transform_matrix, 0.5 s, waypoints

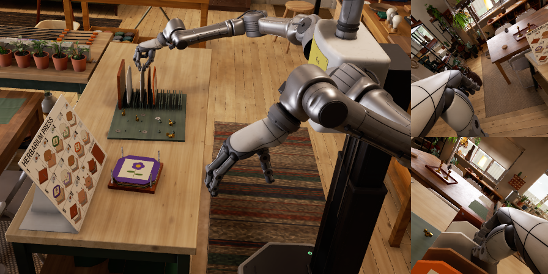R 738 -566 183, 20 0 -98, 98 2 20, 0, tips 17 43 134, 26 58 136, 7 58 135, -11 44 65. L 403 613 514, 0 0 -100, -97 -26 0, 104, tips 9 10 133, 25 -112 135, 6 -113 135, -11 -113 131. Base. Camera 507 1358 1107, -3 -83 -55, -100 0 6
right matrix: -0.021 0.979 0.204 0.738 1.000 0.020 0.004 -0.566 0.000 0.204 -0.979 0.183; gripper: 0.000; thumb: 0.017 0.043 0.134; index: 0.026 0.058 0.136; middle: 0.007 0.058 0.135; ring: -0.011 0.044 0.065
left matrix: 0.261 -0.965 -0.001 0.403 -0.965 -0.261 -0.004 0.613 0.004 0.002 -1.000 0.514; gripper: 0.104; thumb: 0.009 0.010 0.133; index: 0.025 -0.112 0.135; middle: 0.006 -0.113 0.135; ring: -0.011 -0.113 0.131
base: 0.000 0.000 0.000

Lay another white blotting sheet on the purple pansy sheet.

right matrix: -0.016 0.981 0.195 0.738 1.000 0.015 0.005 -0.564 0.002 0.195 -0.981 0.303; thumb: 0.018 0.060 0.128; index: 0.023 0.049 0.132; middle: 0.006 0.051 0.132; ring: -0.011 0.045 0.061
left matrix: 0.261 -0.965 -0.001 0.403 -0.965 -0.261 -0.005 0.614 0.004 0.002 -1.000 0.514
